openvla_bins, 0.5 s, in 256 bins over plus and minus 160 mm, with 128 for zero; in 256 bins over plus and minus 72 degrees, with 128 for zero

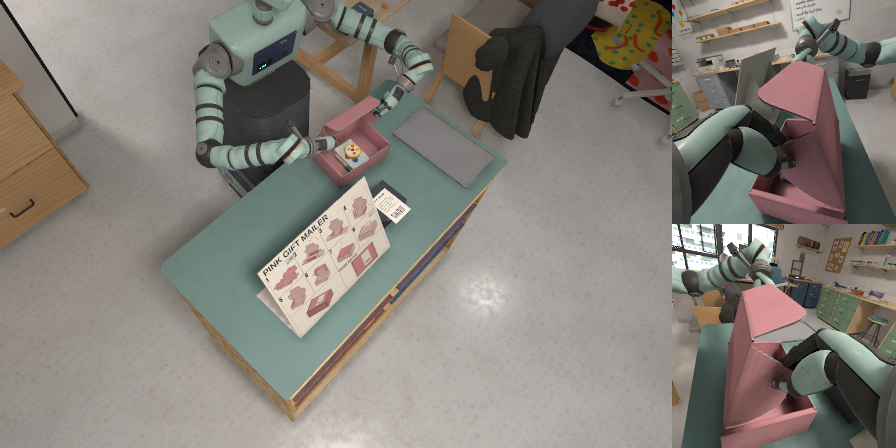R -28 -265 1531, 4 -17 98, 100 -8 -5, 0, tips 9 35 104, 17 43 104, 5 46 107. L 131 -383 1600, -64 33 69, 20 -80 57, 0, tips 7 -32 103, 17 -40 104, 5 -45 105. Base. Camera 2239, 5 -46 -89

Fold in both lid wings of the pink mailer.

136 123 132 132 128 128 0 131 128 128 128 129 128 128 126 126 121 133 126 129 125 129 1 131 127 127 128 128 128 128 128 128 128 128 128
